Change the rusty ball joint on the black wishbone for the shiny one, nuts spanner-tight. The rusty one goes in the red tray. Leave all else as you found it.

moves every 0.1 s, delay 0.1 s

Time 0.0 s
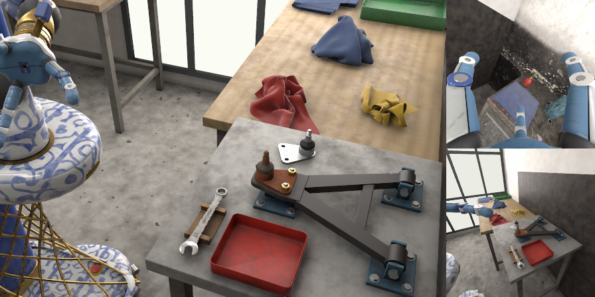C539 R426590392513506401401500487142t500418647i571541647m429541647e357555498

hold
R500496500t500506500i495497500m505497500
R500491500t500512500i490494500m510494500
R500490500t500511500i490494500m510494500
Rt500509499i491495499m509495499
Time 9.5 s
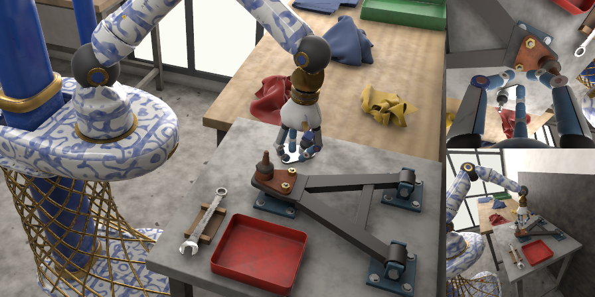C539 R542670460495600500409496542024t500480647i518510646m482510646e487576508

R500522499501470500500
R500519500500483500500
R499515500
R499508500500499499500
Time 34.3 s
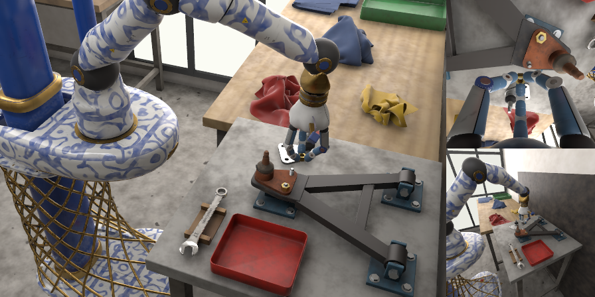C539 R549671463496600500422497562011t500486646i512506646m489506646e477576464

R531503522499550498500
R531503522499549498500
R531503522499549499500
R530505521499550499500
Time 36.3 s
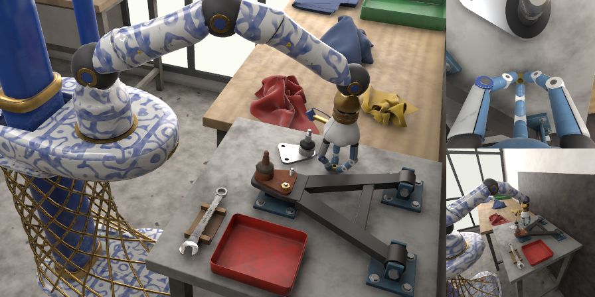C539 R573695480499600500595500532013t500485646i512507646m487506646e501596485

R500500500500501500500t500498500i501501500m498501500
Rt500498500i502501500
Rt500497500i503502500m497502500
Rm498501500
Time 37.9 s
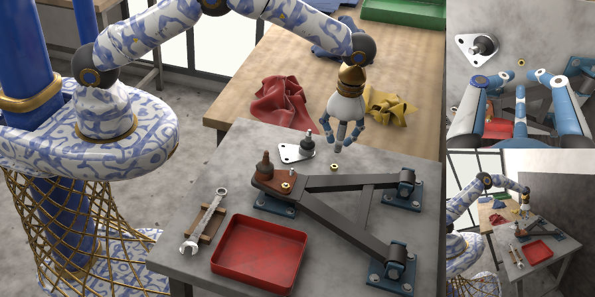C539 R572675478499600501563501422024t500480646i518510646m482510646e497588492

R487488488500547502500
R484492485499547501500
R481496483499546501500
R480498482500546502500
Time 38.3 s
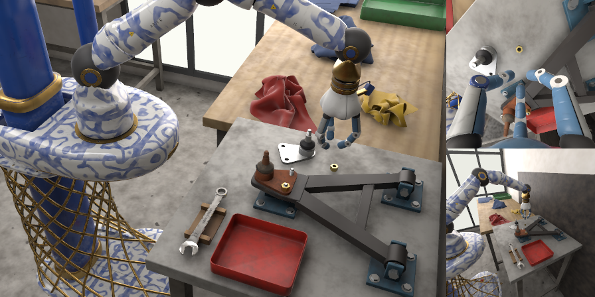C539 R566670473499600501499501400024t500480646i518510646m482510646e494583494

R479499481500546502500
R479499480499546502500
R478500480499547502500
R479500480499547502500
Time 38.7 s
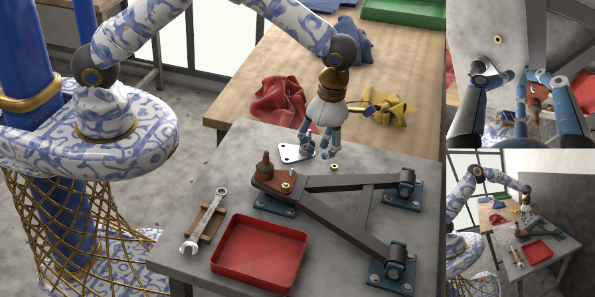C539 R557670465498600503436501423024t500480646i518510646m482510646e490579495

R479500480499546502500
R478500480499546502500
R478499480499546502500
R478499481499546502500
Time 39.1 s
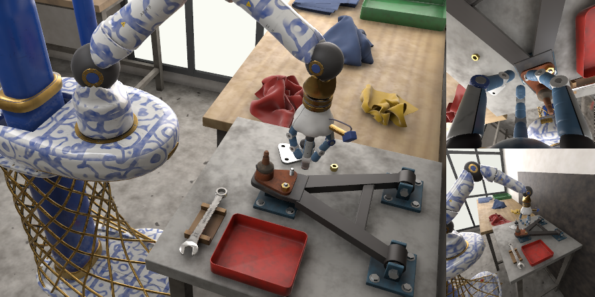C539 R548670456498600503402499482024t500480646i518510646m482510646e488576496

R479500481499546503500
R479500481499546503500
R481500482498542502500
R488499489499526502500
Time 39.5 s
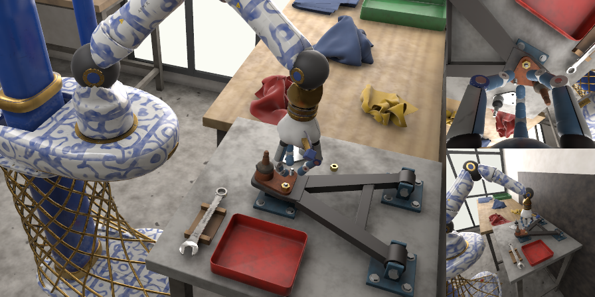C539 R539670448497600504412496548024t500480646i518510646m482510646e487575497

R495500496
hold
R500500500499500500500
hold
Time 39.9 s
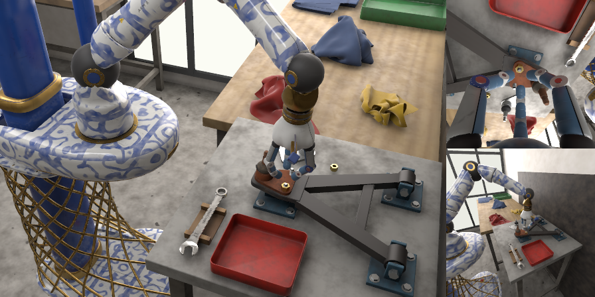C539 R536670446496600504421495561024t500480646i518510646m482510646e487576498

hold
R500513500500503500500
R500525500500506500500
R500526500
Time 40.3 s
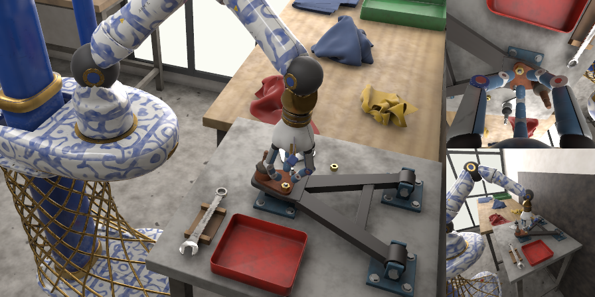C539 R536674446497600503423495564024t500480646i518510646m482510646e488576498

R500518500
R499509500
hold
hold
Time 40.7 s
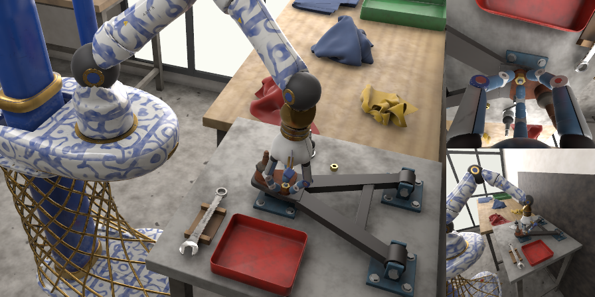C539 R537681446497600503424495565024t500480646i518510646m482510646e491580497

hold
Rt500502500i498499500m502499500
Rt500504500i496498500m504498500
hold
Rt500504500i496498500m504498500
Rt500504500i496498500m504498500
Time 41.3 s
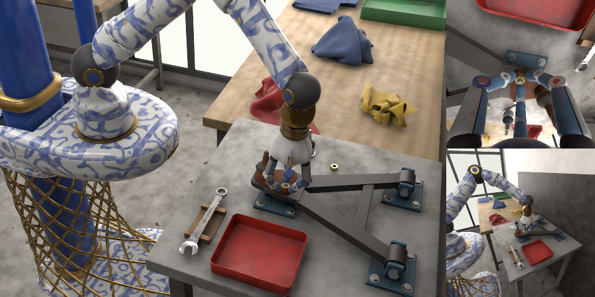C539 R537680446497600503424495565018t500483646i515509646m485509646e491580497

R500500500t500499500i496498500m504497500
Rt500501500i499500500m501499500
Rt500505497i494496496m507496496
Rt500511495i488493493m513493492
Rt500514493i484490490m517491489
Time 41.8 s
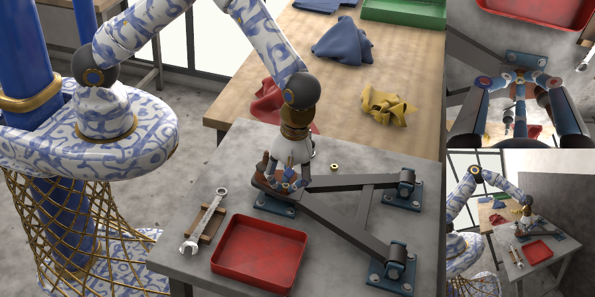C539 R537680446497600503424495565014t500484646i512507646m487507647e491580497

R500500500500497500500t500513494m516491490
R500499500501478499500
R500499500502457499500
R500499500502446498500
